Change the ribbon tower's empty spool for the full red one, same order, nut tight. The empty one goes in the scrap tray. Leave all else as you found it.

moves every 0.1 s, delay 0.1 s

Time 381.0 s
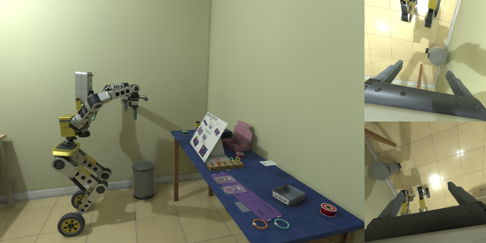C513 R410586641500600500520500402110e353550600 L367588733500600500480500598110e315546781

hold
R500498500 L500498500
R500492500e500492500 L500492500e500492500
R500484500e500483500 L500484500e500483500
R500478500e500479500 L500478500e500479500
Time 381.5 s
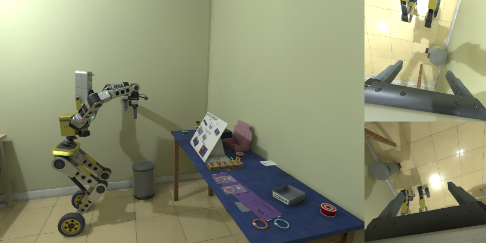C513 R410584641500600500520500402110e353549600 L368586733500600500480500598110e315545781

R500474500e500478502 L500474500e500478499
R500475500e500478502 L500475500e500478499
R500479500e500479500 L500479500e500479500
R500481500e500480499 L500481500e500480500
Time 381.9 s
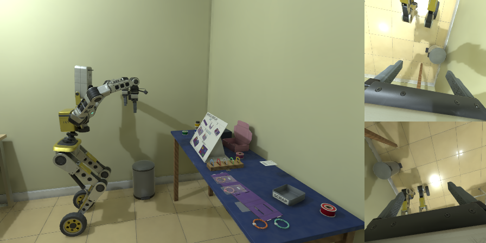C513 R410573641500600500520500402110e353539601 L367575733500600500480500598110e315535780

R500481500e500480500 L500481500e500480500
R500480500e500480500 L500480500e500480500
R500480500e500480500 L500480500e500480500
R500483500e500481499 L500483500e500481501
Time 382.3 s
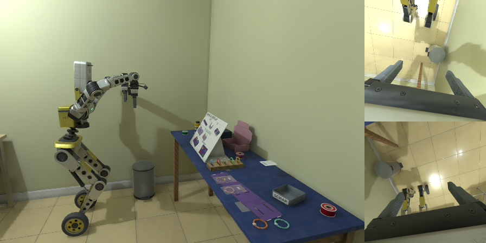C513 R410564641500600500520500402110e353530601 L367566733500600500480500598110e315526780

R500490500e500485497 L500490500e500485502
hold
hold
hold
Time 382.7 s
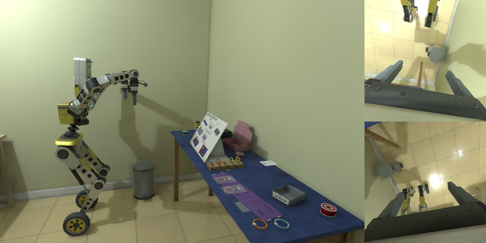C513 R410560641500600500520500402110e353524600 L367563733500600500480500598110e315520781

hold
hold
B500500498
B499500491
R500500500 B498500480
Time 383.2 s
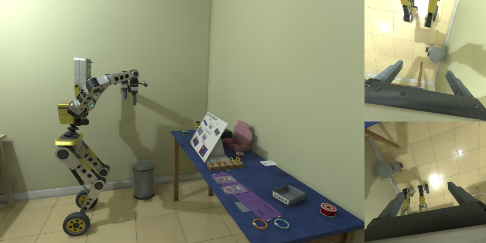C513 R410560641500600500519500402110e353524600 L368563733500600500480500598110e315520781

B497500468
R500500499 L500500499 B497500458
B496500449
R499500499 B495500441
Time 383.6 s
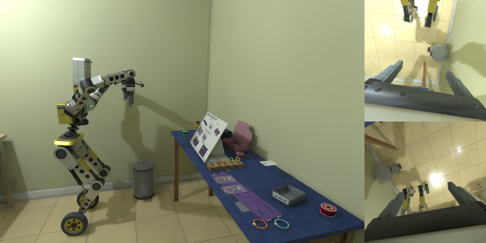C513 R405560629500600500510500401110e345524594 L371563725500600500489500599110e323520777

L500499499 B494501434
B494501429
R500500500 L500500500 B494500425
R500500499 B494500423
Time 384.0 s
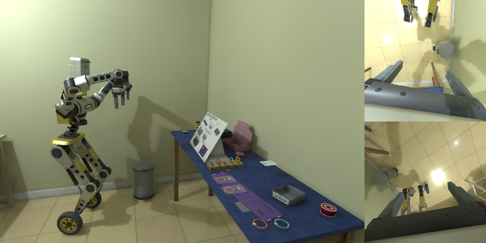C513 R389560605500600500491500400110e323524582 L375562706500600500509500600110e339520767

B494501423
B494501425
B494500428
B494500432
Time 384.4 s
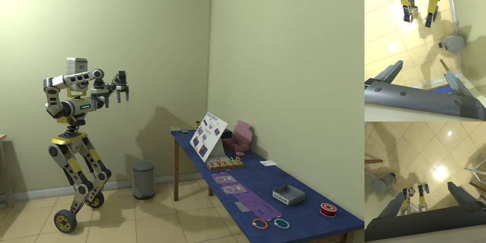C513 R365560581500600500467500405110e296524575 L376562683500600500532500595110e354520750

R500500500 B495500438
B496500446
R501500501 B496500455
B497500465
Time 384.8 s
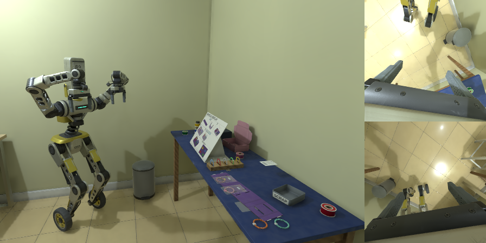C513 R342560567500600500450500413110e273524573 L372562664500600500550500587110e364520735

L500500501 B498500475
R501500501 B499500486
R502500501 L501500501 B501500497
B506500504
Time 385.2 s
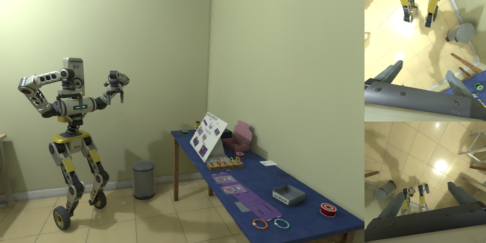C513 R332560562500600500443500418110e263524574 L369563656500600500557500582110e367520728

B514500508
B523501511
B531501515
B538501518
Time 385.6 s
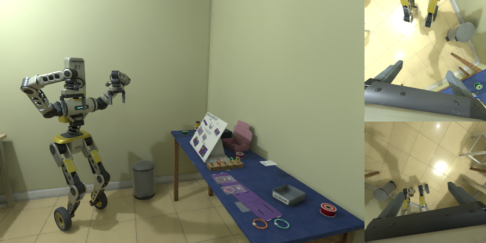C513 R339560561500600500445500417110e271524571 L374562656500600500555500584110e371520727

B545500522
B550501525
B555501528
B560502530
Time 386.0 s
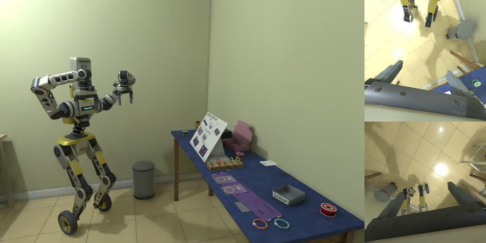C513 R364560555500600500450500413110e294524561 L392562652500600500549500587110e384520723

R501500500 B564502532
B567502533
B568502534
L500500501 B569502534
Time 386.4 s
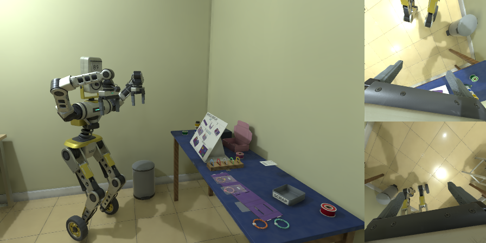C513 R400560549500600500459500409110e330524549 L418562649500600500540500591110e403520719

B569502535
B569502534
B567502533
B564502532
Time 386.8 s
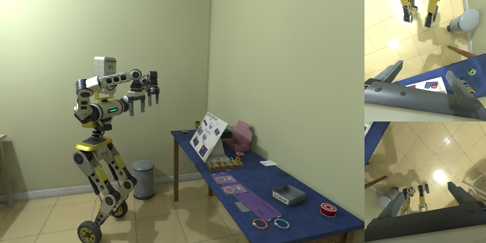C513 R439560548500600500469500405110e370524540 L447562649500600500531500595110e425520717

B560502530
B555502528
B550501525
B544501522
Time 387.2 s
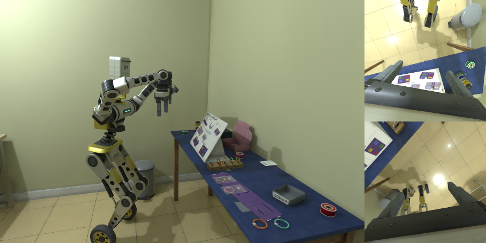C513 R474560550500600500478500402110e406524536 L473563651500600500521500598110e444520717

B538501519
B531500516
L499500499 B523500512
B515500507
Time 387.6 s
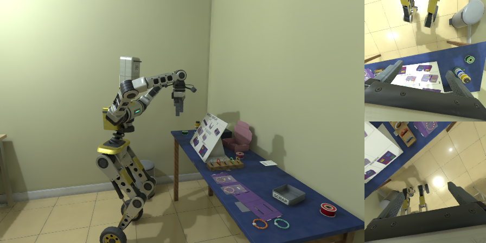C513 R497560553500600500484500401110e429524534 L489563654500600500515500599110e456520717

L499499500 B507500503
hold
hold
hold
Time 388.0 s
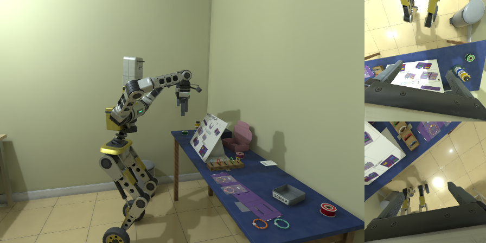C513 R502560554500600500485500401110e435524534 L493562655500600500514500599110e459520717

hold
L507507511500499500460
L514513523500498500460
L519518533500498500460
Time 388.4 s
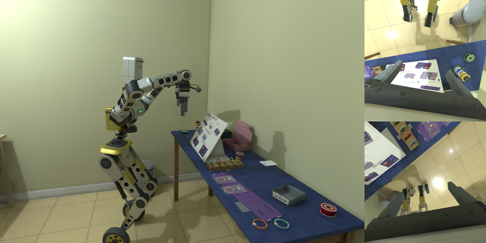C513 R501560553500600500485500401110e435524534 L493563656500600500514500599102e459521719

L522521537500497500487e499516524
L523523539500497500500e498517523
L523523539500497500500e498518522
L523523540501497500500e498518520
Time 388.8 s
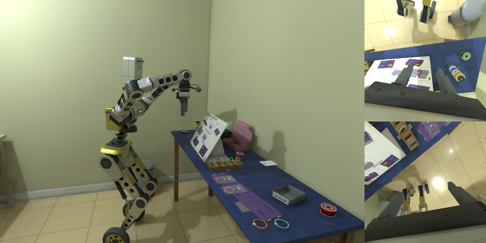C513 R502560554500600500485500401110e435524534 L502572672500600499510501600058e459529729

L523522540501497500500e498518518
L523522539500497500500e498518516
L524522539500497499500e499516513
L524523539501497499500e499515511
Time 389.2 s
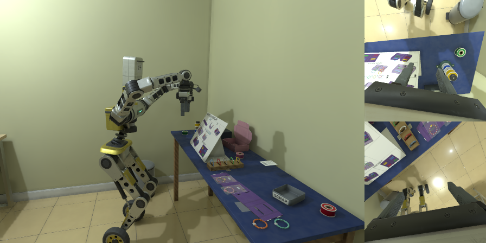C513 R502560554500600500485500401110e435524534 L512582690499600499505501600058e458537737

L523523540501497500500
L523522540500497500500e503520509
L523522539500497500500e504520507
L523523539500497500500e505515503
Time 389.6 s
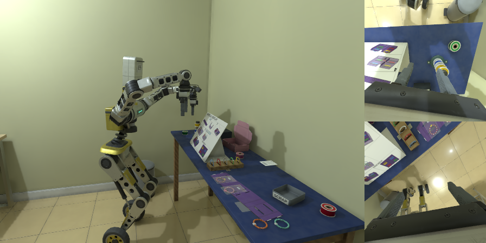C513 R502560554500600500485500401110e435524534 L522592708500600500500500600058e458544742

L523522538501497499500
L520519534501498499500e507515500
L516515526500498499500
L509508515
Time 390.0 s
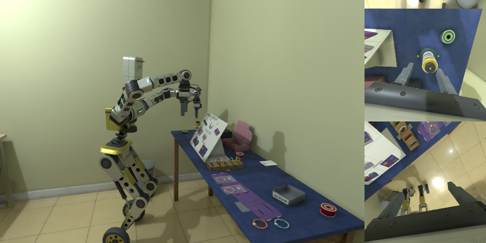C513 R502560554500600500485500401110e435524534 L531602725500600500497500600058e461551742

hold
hold
hold
L501506500500501500500
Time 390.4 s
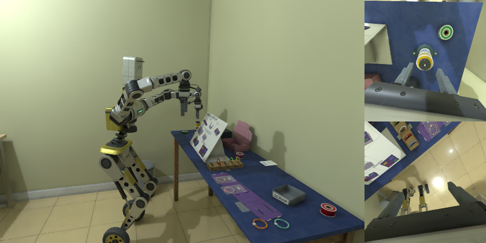C513 R502560554500600500485500401110e435524534 L533604729500600500495500600058e462553742

L501512500500503500500
L502518500500504500500
L503521500500504500500
L503519500500504500500
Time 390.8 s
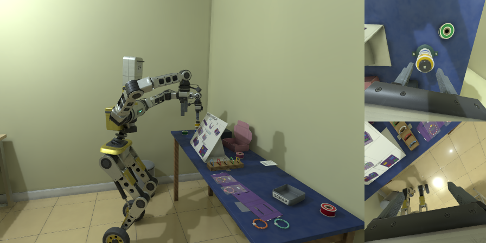C513 R502560554500600500485500401110e435524534 L534609729500600500499500600058e463554742

L502514500500503500500
L501507499500502500500
hold
L500500500
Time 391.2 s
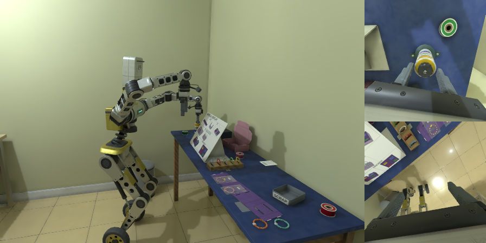C513 R502560554500600500485500401110e435524534 L535615729500600500504500600058e464557742

hold
L500500500500500500463
hold
L500500500
hold
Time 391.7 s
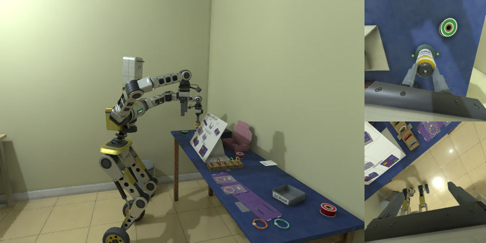C513 R502560554500600500485500401110e435524534 L535615729500600500504500600034e464557742

L500500500500496500500
L499500500500475500500
L499500500500453500500
L499500500500443500500e500496499
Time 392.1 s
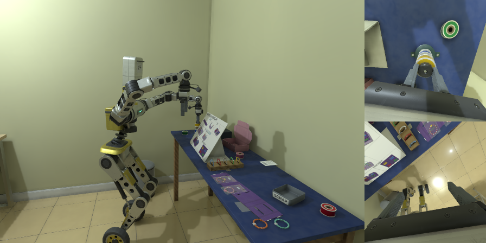C513 R502560554500600500485500401110e435524534 L535615729500600500488500599034e464557742

L499500500500441500500
L499500500500441500500
L500500500500441500500
L500500500500441500500
